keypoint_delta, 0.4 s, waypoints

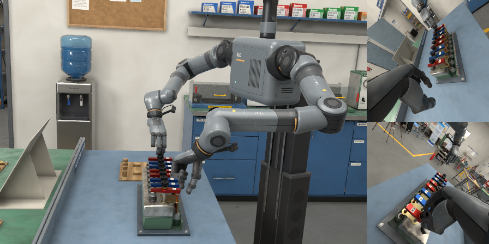R -70 537 1739, 0 100 2, 21 2 -98, 18, tips 17 30 123, 25 65 125, 6 64 124, -13 40 66. L 30 503 1262, -13 98 -11, 66 0 -75, 13, tips 16 -26 123, 25 -67 125, 6 -43 74, -13 -40 67. Base. Camera 719, 1 23 97, 100 -5 0

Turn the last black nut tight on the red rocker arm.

R502500501520501479480500516t501510497i499493498m500494498r500500496 L500500501502500496496500503t500500500i500500500m500500500r500500500 B500500500
